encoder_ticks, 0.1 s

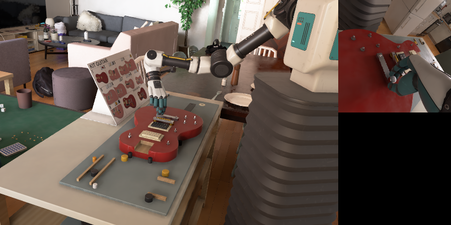R joints 31 27 61 58 -107 -107, 440 -359 80, 0 1 -100, -19 98 1, 15, tips 15 31 125, 24 62 126, 6 60 126, -10 41 66, -21 39 59. Torso joints 444. Base. Camera 666 843 604, -20 -90 -40, -98 18 9
2398,2351,2742,2712,828,835,15,15,31,125,24,62,126,6,60,126,-10,41,66,-21,39,59,444,0,0,2048

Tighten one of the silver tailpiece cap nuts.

2398,2352,2741,2711,829,834,0,16,42,121,23,53,123,6,55,123,-10,41,63,-21,39,56,444,0,0,2048
